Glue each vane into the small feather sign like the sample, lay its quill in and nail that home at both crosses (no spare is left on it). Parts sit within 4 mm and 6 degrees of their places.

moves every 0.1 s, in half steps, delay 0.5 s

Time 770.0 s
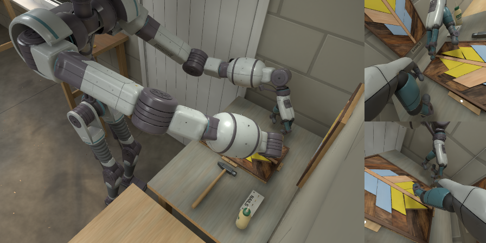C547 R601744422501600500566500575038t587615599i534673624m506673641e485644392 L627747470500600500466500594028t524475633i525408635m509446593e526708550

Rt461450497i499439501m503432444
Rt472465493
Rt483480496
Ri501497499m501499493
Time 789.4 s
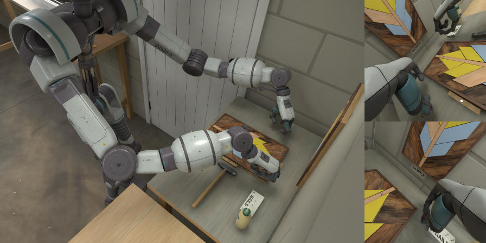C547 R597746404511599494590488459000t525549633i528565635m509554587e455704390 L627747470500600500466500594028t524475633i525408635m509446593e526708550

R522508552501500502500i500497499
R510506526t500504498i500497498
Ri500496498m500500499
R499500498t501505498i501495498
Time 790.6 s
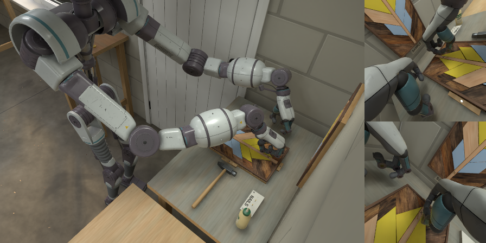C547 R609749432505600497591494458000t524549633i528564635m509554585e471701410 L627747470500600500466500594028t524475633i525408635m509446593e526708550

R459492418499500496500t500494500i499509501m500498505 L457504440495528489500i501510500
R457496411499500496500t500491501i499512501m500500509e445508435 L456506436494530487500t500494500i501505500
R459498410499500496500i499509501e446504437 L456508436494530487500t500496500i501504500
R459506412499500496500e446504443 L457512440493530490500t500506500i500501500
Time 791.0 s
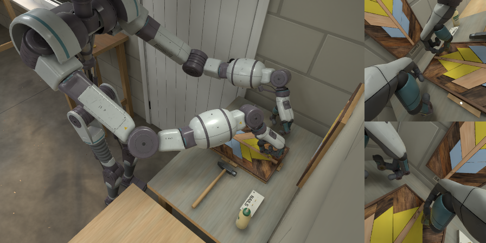C547 R607746427506600496591493458000t524549633i528564635m509555583e469701406 L624748466502600499473501596019t524470633i525414635m509446593e525709549

R458516414499500496500t500499500 L456518442491530492500t500505499
R457514413497500497500 L458518442491528492500t500501499i500501500
R457516413497500497500i500499500 L463516446491526492500t500497500
R458520416499500496500t500501500 L471514459494520493500t500496500
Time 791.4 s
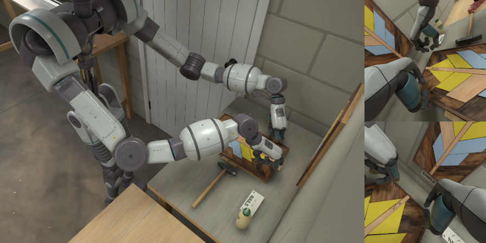C547 R599744409509599495590490458003t524541633i527575635m509554591e458703393 L615749452511599494494507600005t525460634i527423635m509446593e522712545

R463520425499500496500e451502460 L479510473496512495500t499500500
R472514442499500496500e462498470 L492504488498506499500t500498499i500502499m500500499
R482508461 Lt500498500i500500501m500500501
R493504483 Lt500499500i500501500m500500501
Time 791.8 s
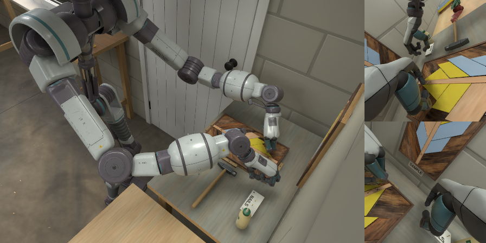C547 R590747390512599493590486459004t524540633i527576636m509554592e446705383 L607752440515598485516512598007t524463633i527425635m509446593e520715540

Lt500497499i500502499m500500498
Lt500498501i500499500m499500500
Lm500500501
L500498500t500500501m500500501
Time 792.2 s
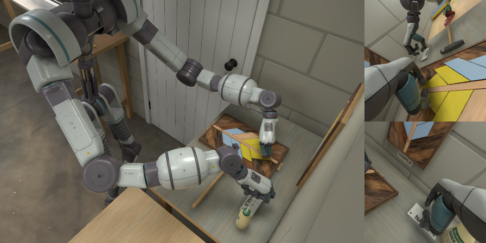C547 R584751377514599493590484459003t524541633i527575636m509554592e437705376 L604753436516597482522514597005t524461633i527426635m509446592e519715538

hold
hold
R500498500
hold
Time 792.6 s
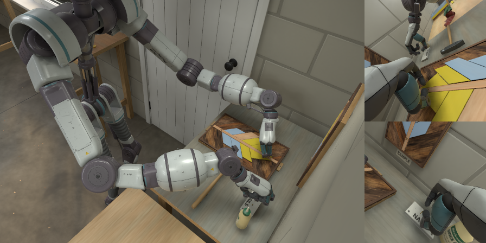C547 R584751376514599493590484459003t524541633i527575636m509554592e437705376 L604753436516597482522514597003t524459633i527425635m508446593e519715538

R500498500
hold
hold
L500506500
L500514500
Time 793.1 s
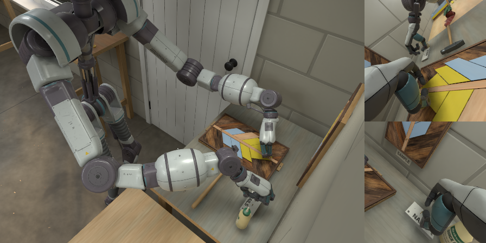C547 R583751376514599493590484459003t524541633i527575636m509554592e437705376 L604753436516597482522514597003t524459633i527425635m508446593e519715538

L500520500
L500518500
L499512498
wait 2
Lt500499500i500501500
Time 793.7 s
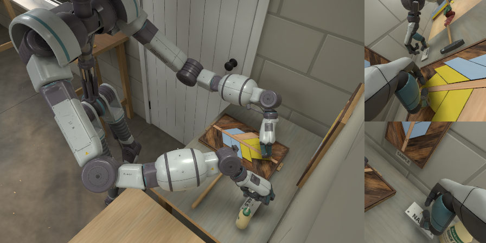C547 R583751376514599493590484459003t524541633i527575636m509554592e437705376 L604755436516597482522514597003t524459633i527425635m508446593e519716538

Lt500496500i500504500
Li500505500
Lt500497501i500505500
Lt501498501i501505500
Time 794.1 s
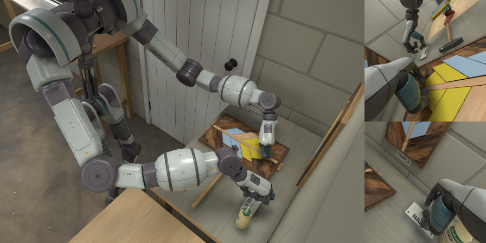C547 R583751377514599493590484459003t524541633i527575636m509554592e437705376 L604757436516597482522514597003t524458633i527425635m508446593e518716538

Lt501497501i501505500
Lt500497500i500505500
Lt500496500i500503500
Lt500496500
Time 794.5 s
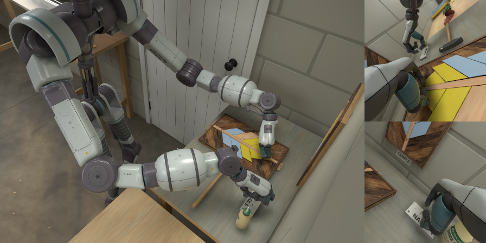C547 R583751377514599493590484459003t524541633i527575636m509554592e437705376 L604757436516597482522514597000t524455632i527429635m508446593e518716538

Lt500500499i500501499
Lt501498498i501503498m500500497
Lm500501496
Lm500500496
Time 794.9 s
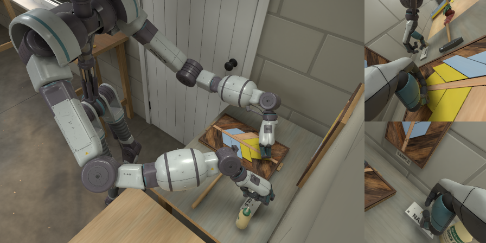C547 R583751376514599493590484459003t524541633i527575636m509554592e437705376 L604757436516597482522514597000t524452633i528434635m508446593e518716538

Lm500500496
hold
Lm500500496
hold
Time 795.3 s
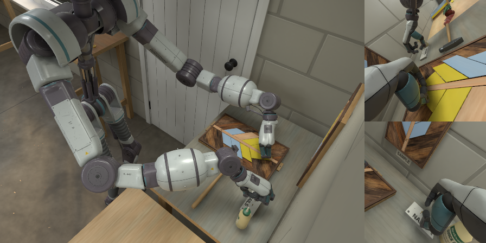C547 R583751376514599493590484459003t524541633i527575636m509554592e437705376 L604757436516597482522514597000t524452633i528434635m508446591e518716538

Lm500500496
L501500502
L501498502m500499497
L500494500
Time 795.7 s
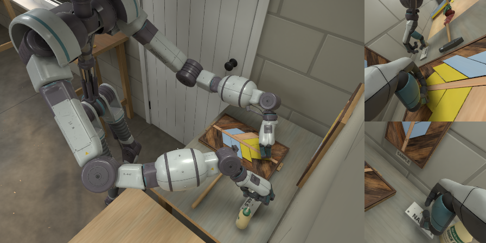C547 R583751376514599493590484459003t524541633i527575636m509554592e437705376 L604757436516597482522514597000t524452633i528434635m509446586e518716538

L499488498
L500484500
L500484500
L500484500
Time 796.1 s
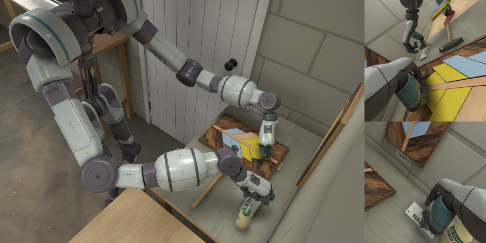C547 R583751376514599493590484459003t524541633i527575636m509554592e437705376 L604757436516597482522514597000t524452633i528434635m509446582e518716538

L500484500
L500488500
hold
hold
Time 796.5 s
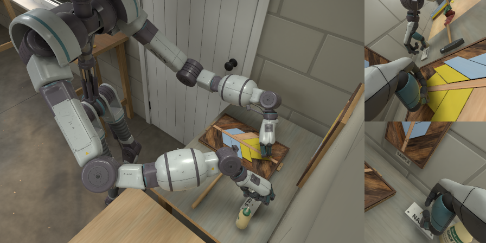C547 R584751376514599493590484459003t524541633i527575636m509554592e437705376 L604754436516597482522514597000t524452633i528434635m509445580e519715538

hold
L518498518500496500500
L536494535500492500500
L548494548500490500500
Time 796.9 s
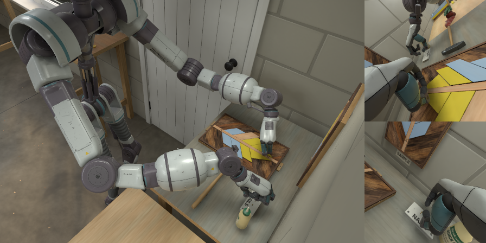C547 R584751376514599493590484459003t524541633i527575636m509554592e437705376 L604751436516597482522514597000t524452633i528434635m509445580e519715538

L551498554500490500500
L554502555500490500500
L553500553500490500500
L553498553500490500500
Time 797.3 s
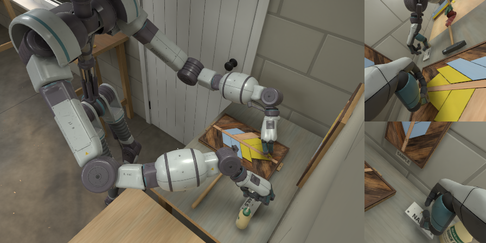C547 R583751376514599493590484459003t524541633i527575636m509554592e437705376 L608751439517597483519514597000t524452633i528434635m509445580e520714540

L553498553500490500500
L553500553501488498500
L553502553501488498500
L548506548500490500500
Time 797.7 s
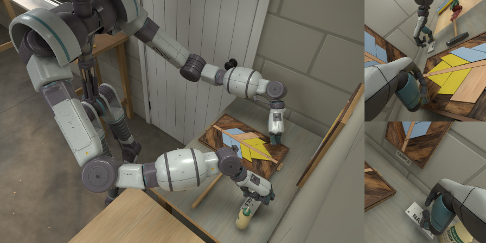C547 R584751377514599493590484459003t524541633i527575636m509554592e437705376 L619751451518597484512514598000t524452633i528434635m509445580e524711544

L539516541500492500500
L524530526
L514538512
L506540505
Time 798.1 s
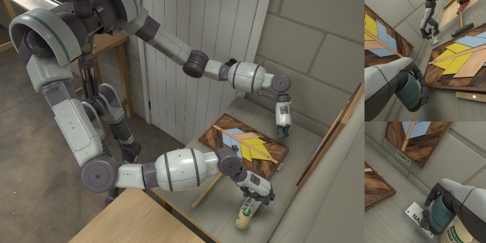C547 R583751376514599493590484459003t524541633i527575636m509554592e437705376 L630750463519597486504514599000t524452633i528434635m509445580e527707547

L502538501
L500532500500498500500
L499520498t500498499i500502499
Lt500499500i500501500
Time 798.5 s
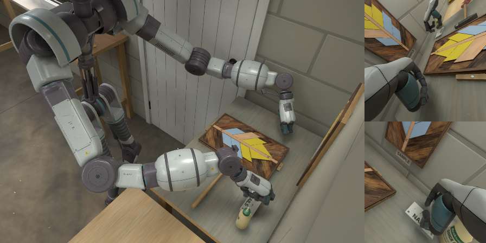C547 R583751377514599493590484459003t524541633i527575636m509554592e437705376 L636756469519597486500514599000t524452633i528434635m509445580e529704547

Lt500501500i500499500
L500500500
Lt500504500i499495500m500501505
Lt500507500i499492500m500500507
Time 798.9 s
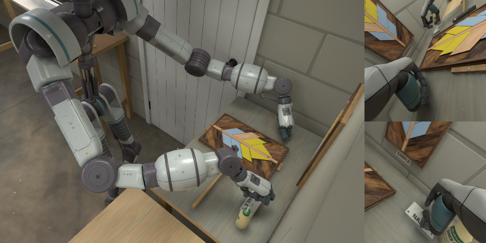C547 R584751376514599493590484459003t524541633i527575636m509554592e437705376 L637763469519597486499514599000t524452633i528434635m509445580e528705545

Lt500505500m500500508
Lm500500507
L500498500
L498490501m500500503
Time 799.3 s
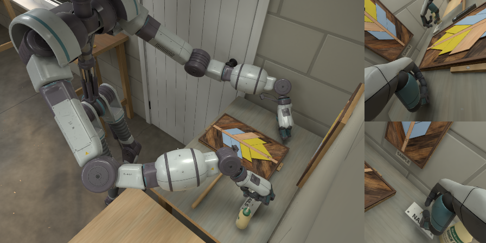C547 R583751376514599493590484459003t524541633i527575636m509554592e437705376 L637763469520597486499514599000t524454633i528432635m509445582e528705545

L498482501
L494478500503496503500
L489478499505490509500
L483472499508484514500
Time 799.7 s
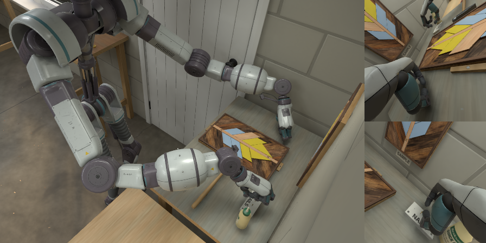C547 R583751376514599493590484459003t524541633i527575636m509554592e437705376 L637763469520597486499514599002t524458633i527425635m509446591e528705545

L477468501510480518500
L475464501510478520500
L475466501510480520500
L481472499506484515500
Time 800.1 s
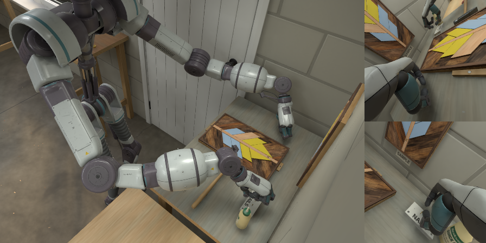C547 R584751376514599493590484459003t524541633i527575636m509554592e437705376 L635759469517598489496512599003t524459633i527425635m509446592e528706547

L487482500505488511500
L492492500
L498496499501498502500
hold
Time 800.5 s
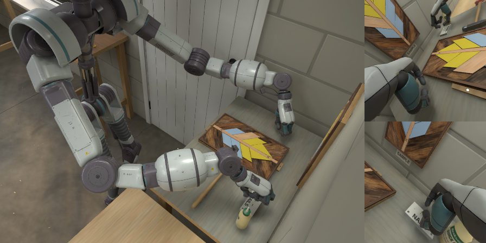C547 R583751376514599493590484459003t524541633i527575636m509554592e437705376 L630751469505600498480503598003t524459633i527425635m509446592e528706549

hold
R500512500
R502524499
R501526502
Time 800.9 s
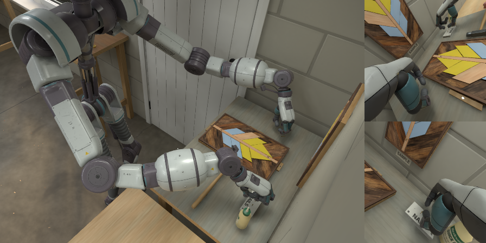C547 R583751376514599493590484459003t524541633i527575636m509554592e437705376 L628749469500600500474500597003t524459633i527425635m509446592e528705549

R500518500
R499510498
hold
hold
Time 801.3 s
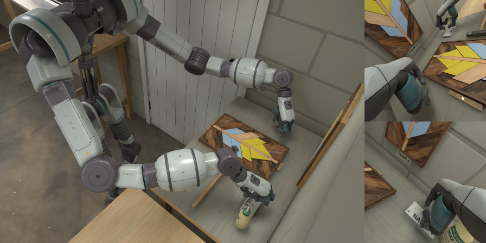C547 R584753377514599493590484459003t524541633i527575636m509554592e437706377 L628749469500600500474500597003t524459633i527425635m509446592e528705549

Rt500501500i500498500
Rt500504500i500495500
Ri500495500
Rt500504500i501495500
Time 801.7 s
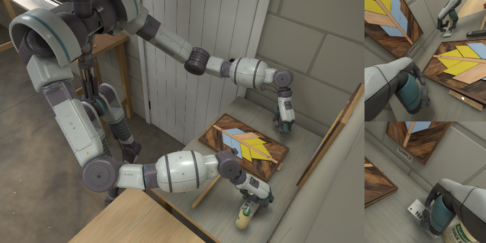C547 R584756376514599493590484459003t524541633i527575636m509554592e437707378 L628749469500600500474500597003t524459633i527425635m509446592e528705549

Rt500504500i501495500
Ri501495500
Rt500504500
Rt500504500
Rt500500499i500498499
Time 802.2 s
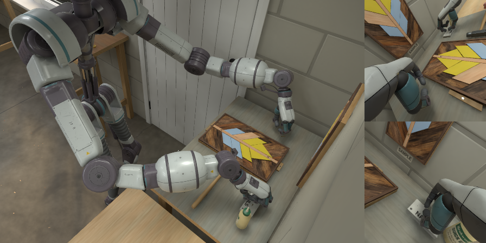C547 R584756376514599493590484459000t524545633i527570636m509554592e437707378 L628749469500600500474500597003t524459633i527425635m509446592e528705549

Rt500501498i500496498m500500498
Rt501502498m500499496
hold
Rm500500496
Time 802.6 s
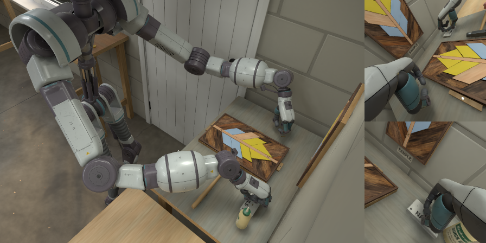C547 R584756376514599493590484459000t524549634i528566636m509554592e437707378 L628749469500600500474500597003t524459633i527425635m509446592e528705549

Rm500500496
hold
Rm500500499
R500502500m500501501
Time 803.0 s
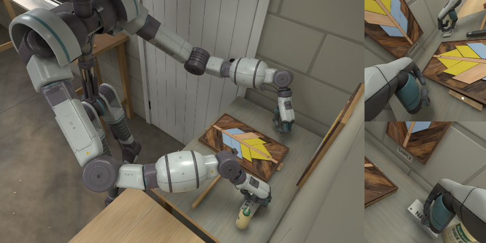C547 R584756376514599493590484459000t524548633i528564635m509554589e437707378 L628749469500600500474500597003t524459633i527425635m509446592e528705549

R500506500
R500508500
R500510500
R500512500
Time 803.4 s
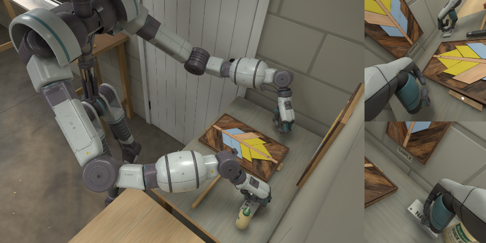C547 R584756376514599493590484459000t524548633i528564635m509554585e437707378 L628749469500600500474500597003t524459633i527425635m509446592e528705549

R500510500
R500506500
R500502500
R500498500
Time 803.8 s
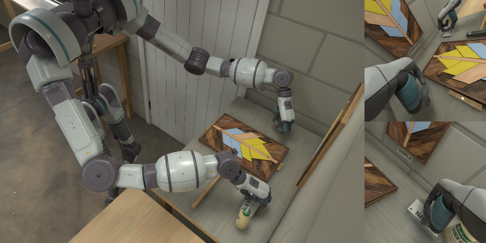C547 R584756377514599493590484459000t524548633i528564635m509555586e437707378 L627749470500600500474500597003t524459633i527425635m509446592e528705549

R500496500
R500492500
R500488500
R500486500
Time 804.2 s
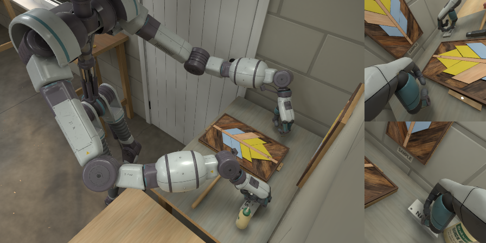C547 R584756377514599493590484459000t524548633i528565635m509555586e437707378 L627749469500600500474500597003t524459633i527425635m509446592e528706549

R498490499
R499490498
R500490500
hold
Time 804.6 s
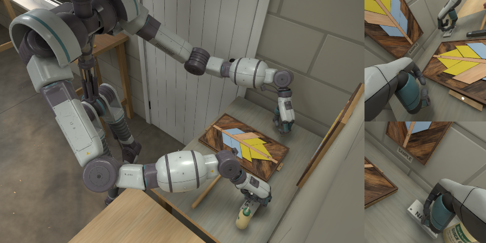C547 R584754377514599493590484459000t524548633i528564635m509555586e437707377 L628749469500600500474500597003t524459633i527425635m509446592e528705549

hold
hold
R504488505 L509500489493496498500
R506476513 L518500476484492494500
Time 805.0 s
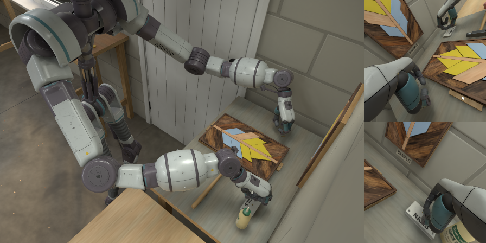C547 R584752376514599493590484459000t524548633i528564635m509555586e437706377 L628749469500600500474500597003t524459633i527425635m509446592e528705549

R515476531e520490504 L523502466475490493500
R524486551501500504500 L528506460472488490500
R531488564 L531506457469486488500
R535490569501500504500 L532506455469486488500
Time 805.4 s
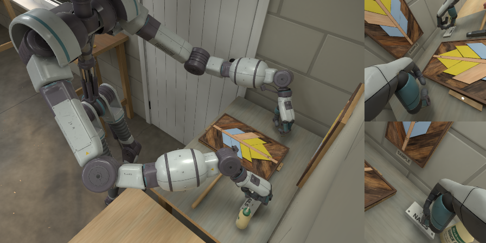C547 R584751377514599493590484459000t524548633i528564635m509555586e437706377 L628749469500600498473502596003t524459633i527425635m509446592e528706549

R533492568501500504500 L531508457469486486500
R533492568501500504500 L528508454469486486500
R532494566501500504500e543494533 L529510456471486486500
R532496566e541492534 L529508456473486485500
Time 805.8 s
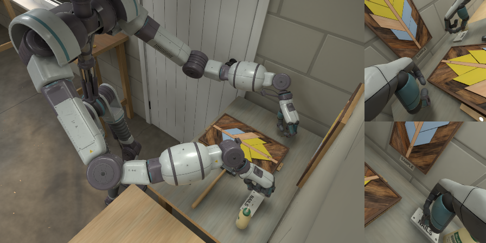C547 R588747387513599493590485459000t524548633i528564635m509555586e443704380 L634749459508598479466522591003t524459633i527425635m509446592e525709544

R529498562503500503500 L523510464477488486500
R528500558 L516506476483490491500
R527502557501498502500 L507504489492494494500
R526506559501498504500
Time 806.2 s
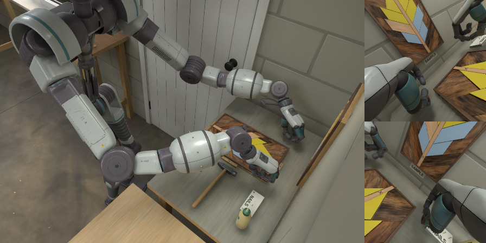C547 R595745401510599494590488459000t524548633i528564635m509555586e453704388 L641750449519590460460544580003t524459633i527425635m509446592e522713537

R528504558
R527506557501500502500
R527508555501500502500e534490538
R525506549501500502500
